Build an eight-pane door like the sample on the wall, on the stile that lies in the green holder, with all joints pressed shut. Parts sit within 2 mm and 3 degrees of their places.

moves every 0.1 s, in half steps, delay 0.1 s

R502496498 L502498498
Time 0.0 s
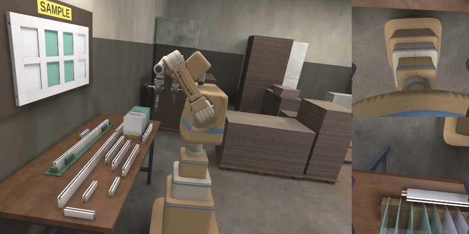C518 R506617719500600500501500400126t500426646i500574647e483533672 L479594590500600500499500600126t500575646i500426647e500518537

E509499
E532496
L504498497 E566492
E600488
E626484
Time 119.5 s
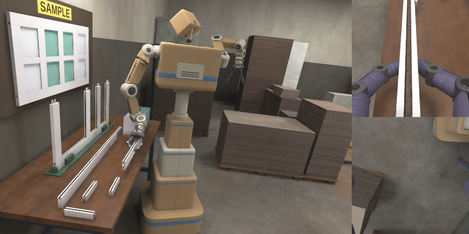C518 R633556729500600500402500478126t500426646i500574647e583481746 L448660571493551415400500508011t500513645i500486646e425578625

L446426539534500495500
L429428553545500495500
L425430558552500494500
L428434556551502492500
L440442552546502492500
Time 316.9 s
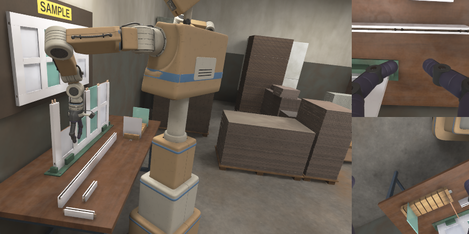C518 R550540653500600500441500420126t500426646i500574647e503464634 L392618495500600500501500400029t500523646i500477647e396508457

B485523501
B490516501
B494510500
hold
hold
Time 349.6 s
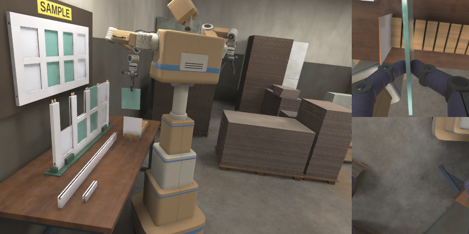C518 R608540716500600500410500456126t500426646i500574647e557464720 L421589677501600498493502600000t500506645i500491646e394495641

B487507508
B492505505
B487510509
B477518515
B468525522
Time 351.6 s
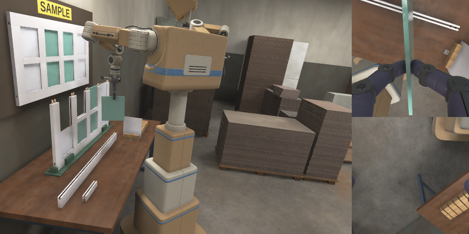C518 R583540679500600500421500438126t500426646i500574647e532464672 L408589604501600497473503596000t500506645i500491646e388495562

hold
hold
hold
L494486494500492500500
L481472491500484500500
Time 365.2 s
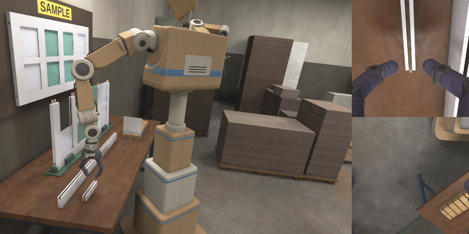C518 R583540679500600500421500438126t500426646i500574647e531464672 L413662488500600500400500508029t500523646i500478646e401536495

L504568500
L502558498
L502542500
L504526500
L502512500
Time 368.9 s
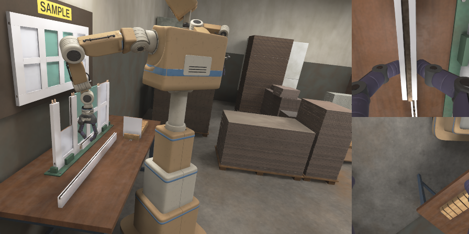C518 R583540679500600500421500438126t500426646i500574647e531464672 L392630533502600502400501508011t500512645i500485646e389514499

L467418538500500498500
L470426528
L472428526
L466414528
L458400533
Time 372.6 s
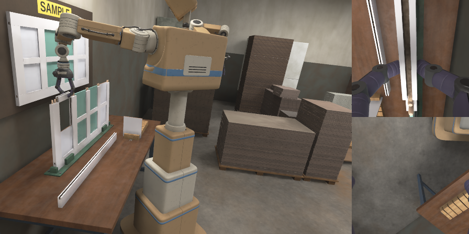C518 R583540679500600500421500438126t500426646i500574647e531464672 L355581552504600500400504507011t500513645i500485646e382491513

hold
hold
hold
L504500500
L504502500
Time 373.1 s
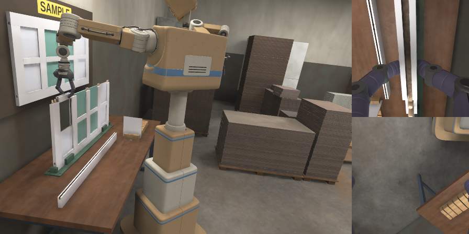C518 R583540679500600500421500438126t500426646i500574647e531464672 L355581553504600498400504507011t500513645i500485646e382491515

L502502500
L502502498
L504504498
L504504500
hold
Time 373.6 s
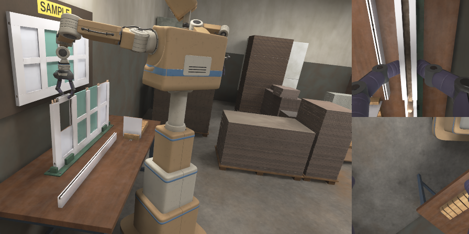C518 R583540679500600500421500438126t500426646i500574647e531464672 L355583553504600498400504507011t500513645i500485646e382492515

hold
hold
L504506498
L504522498
L504546498500500502500
L502566500
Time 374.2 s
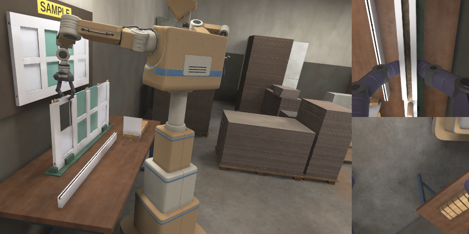C518 R583540679500600500421500438126t500426646i500574647e531464672 L355586553504600498400504507011t500513645i500485646e382493516

L504582498502500502500
L504588498
L504592498
L502586498
L502576498
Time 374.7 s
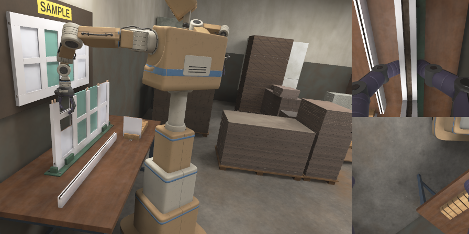C518 R583540679500600500421500438126t500426646i500574647e531464672 L355608553503600498400504507011t500513645i500485646e381503521

L502562498
L504542500
L504526500
L502516500
L502512498
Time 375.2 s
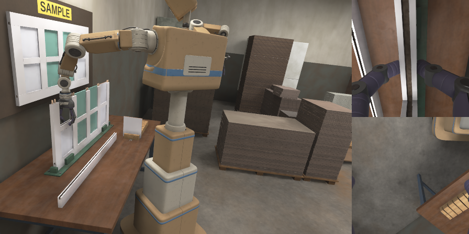C518 R583540679500600500421500438126t500426646i500574647e532464672 L355623553503600499400503507011t500513645i500485646e382512527

L504510498
L502506500
L502502500
hold
hold
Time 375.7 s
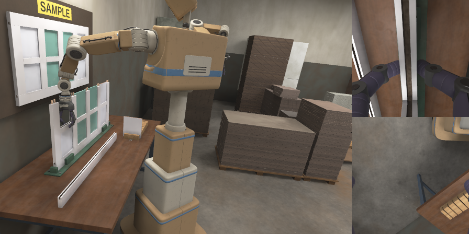C518 R583540679500600500421500438126t500426646i500574647e532464672 L354626553503600499400503507011t500513645i500485646e382514529

L502496500
hold
hold
hold
hold
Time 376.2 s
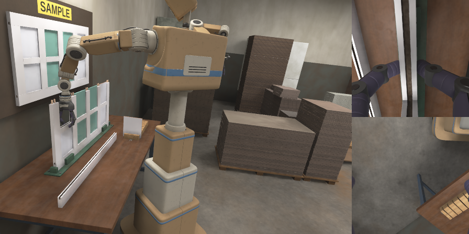C518 R583540679500600500421500438126t500426646i500574647e531464672 L354625553503600499400503507011t500513645i500485646e382514529

Lt500485494i500526487
Lt500499500i500501500
Lt500502500i500498500
Lt500504499i500496500
Lt500506500i500495500
Lt500507501i500495500
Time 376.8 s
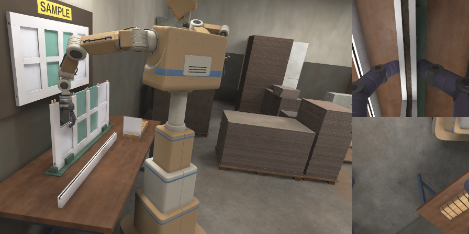C518 R583540679500600500421500438126t500426646i500574647e531464672 L354625553503600499400503507017t500515645i500482646e382514529

Li500497500
hold
L504490498
L504478498
L504456498
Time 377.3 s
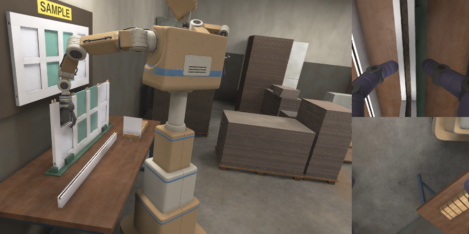C518 R583540679500600500421500438126t500426646i500574647e531464672 L354625553503600499400503507028t500522646i500478646e382514528

L502430500
L504410500
L504402500
L504400500
L502400500
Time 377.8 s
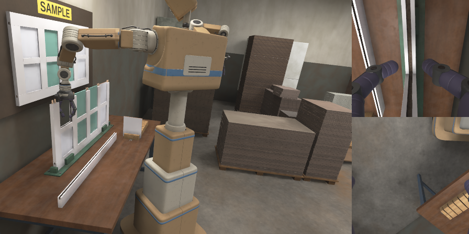C518 R583540679500600500421500438126t500426646i500574647e531464672 L355608552502600499400502507028t500522646i500478646e381504520

L502400500
L502398500
L506402500
L512412503500496498500e504462498
L527436508498488498500t500495500i500505500e502470502
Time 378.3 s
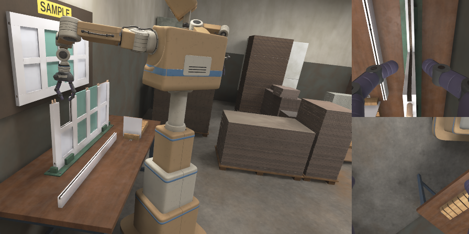C518 R583540679500600500421500438126t500426646i500574647e531464672 L354583552502600499400502507028t500522646i500478646e382494512

L545470517498478498500e502484498
L570506525500466498500t500495500
L592534534500454500500t500496499i500505499
L607548539500446500500t500488496i500517494
L617554544500442498500t500496498i500506498
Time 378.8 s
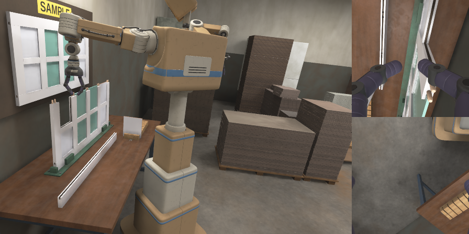C518 R583540679500600500421500438126t500426646i500574647e531465672 L368578558502600499401502483017t500516646i500483646e383492511

L619556546502440498500t500503501i500497501
L617556544502442498500
L611552541502444498500e489524575
L605548537502448498500e496524584
L580536529502460500500i500499501
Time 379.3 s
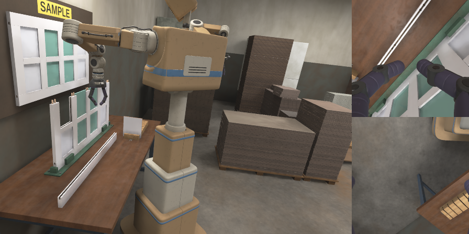C518 R583540679500600500421500438126t500426646i500574647e531465672 L397593569502600500422502437014t500516646i500485646e380498525

L555524518502474500500
L531510510502484500500
hold
L504498498
hold
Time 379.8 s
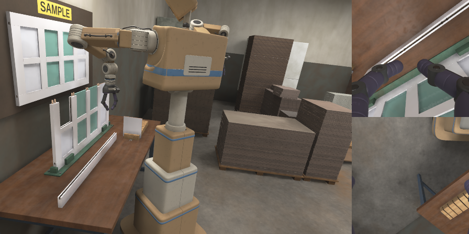C518 R583540679500600500421500438126t500426646i500574647e531464672 L409599574501600502439502421016t500516646i500484647e381502536

hold
hold
hold
L500500498
hold
hold
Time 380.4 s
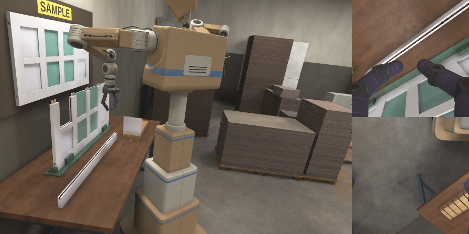C518 R583540679500600500421500438126t500426646i500574647e531464672 L409599574502600502438502421016t500516646i500484647e380502536

hold
B502498499
B508493497
B516486493
B524478490
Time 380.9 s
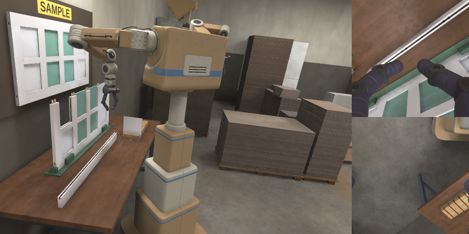C518 R583540680500600500421500439126t500426646i500574647e532464674 L409600576502600502438503422016t500516646i500484647e380502538

B530472487
B536467484
B539464483
B541463482
B539464483
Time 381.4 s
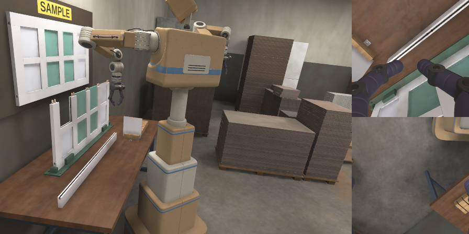C518 R592540701500600500418500443126t500426646i500574647e539465695 L412600607502600502434502425016t500516646i500484647e381502567

B536467484
B532471486
B524478489
B517484493
B508493497
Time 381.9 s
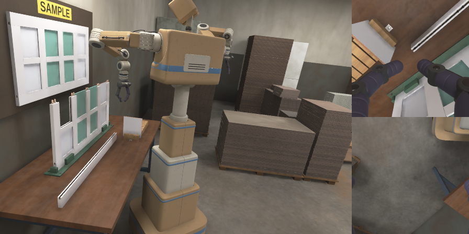C518 R600540719500600500415500447126t500426646i500574647e548464716 L416599633502600501430502428016t500516646i500484647e383502596

hold
hold
hold
hold
hold
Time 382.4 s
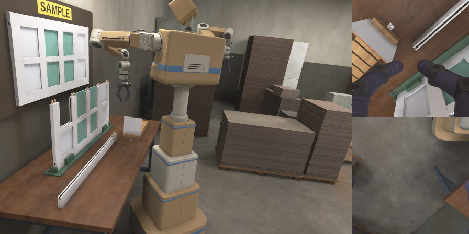C518 R600540719500600500415500448126t500426646i500574647e549464719 L416600634502600502430503429016t500516646i500484647e384502600

hold
hold
hold
hold
hold
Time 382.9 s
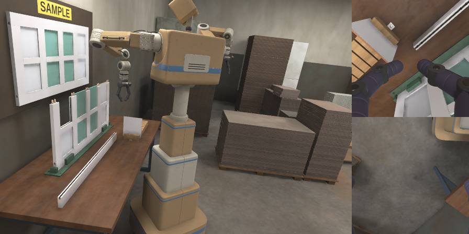C518 R600540720500600500415500447126t500426646i500574647e549464719 L416599634502600502430502429016t500516646i500484647e384502600

L502506502500486500500
L505516503500468500500
L507526507500450500500
L512538512500438500500
L524552532500438500500
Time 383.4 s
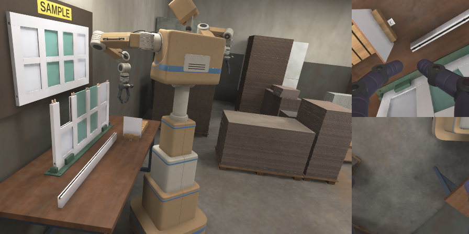C518 R600540720500600500415500447126t500426646i500574647e549464719 L417604636502600502451502413016t500516646i500484647e384505601

L538562552502446500500
L548564564502458502500
L549558566502470502500e549548579
L537544550500482500500
L524526530502490500500
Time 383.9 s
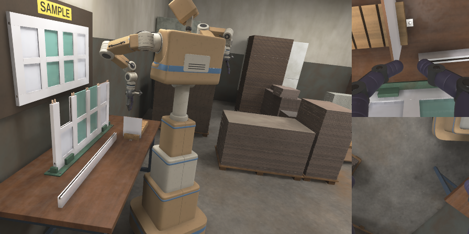C518 R600540720500600500415500447126t500426646i500574647e549464719 L427620650500600502489502401016t500516646i500484647e393517618

L512510512502494500500
hold
hold
hold
L501508504
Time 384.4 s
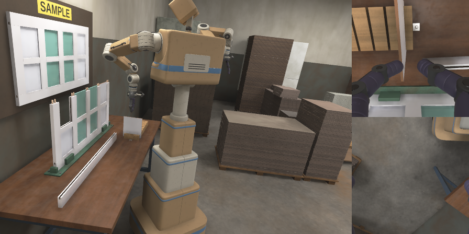C518 R601540720500600500415500448126t500426646i500574647e549464719 L429622653500600502493502400016t500516646i500484647e396520622

L502520512
L503540518
L502556522500502502500
L501560516
L501550506
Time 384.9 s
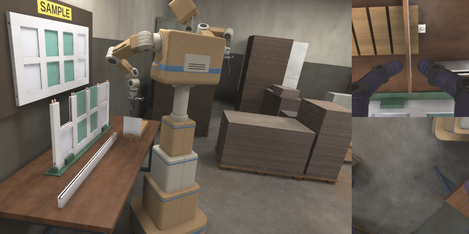C518 R601540720500600500415500447126t500426646i500574647e549464719 L429632657500600502492502400016t500516646i500484647e400526625

L502538498502500500500
L502524498
L500510498
L500502498
hold
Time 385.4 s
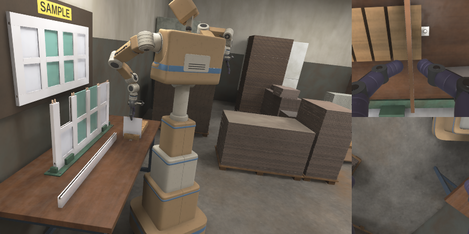C518 R601540720500600500415500447126t500426646i500574647e549464719 L429640658500600502492502400016t500516646i500484647e404532626

Lt500496500i500505500
hold
Lt500496500i500506500
Lt500496500i500506500
Lt500496500i500506500
Lt500496500i500506499
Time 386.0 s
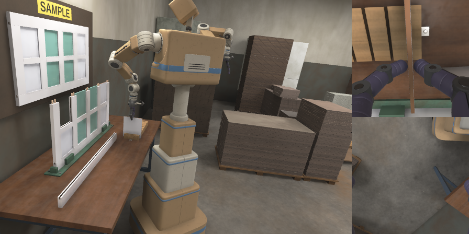C518 R601540720500600500415500447126t500426646i500574647e549464719 L429640658500600502492502400005t500512646i500490647e404532625

Lt500495498i500509496
Lt500483491i500526485
Lt500473482i500539470
Lt500470479i500543465
Lt500471480
Lt500471481i500542466
